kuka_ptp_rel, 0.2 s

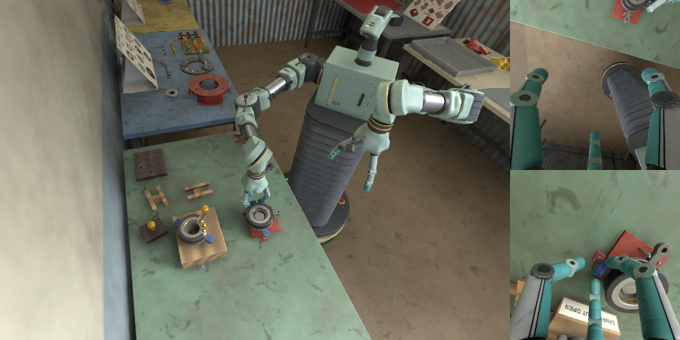R joints 82 23 -77 64 -141 118 134, 625 -183 58, 0 0 -100, 70 71 0, 37, tips 0 -26 146, 24 13 147, -23 13 147. L joints 122 18 -100 69 -106 126 -84, 542 109 332, 0 0 -100, 0 -100 0, 142, tips 0 82 147, 71 -41 147, -71 -41 147. Torso joints 342. Base. Camera 1198 32 928, -61 -23 -75, -43 90 7

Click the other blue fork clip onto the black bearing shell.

R: PTP_REL {A1 0.85, A2 0.02, A3 -0.23, A4 0.03, A5 0.26, A6 0.70, A7 -0.29}
R: GRIP(36.7)
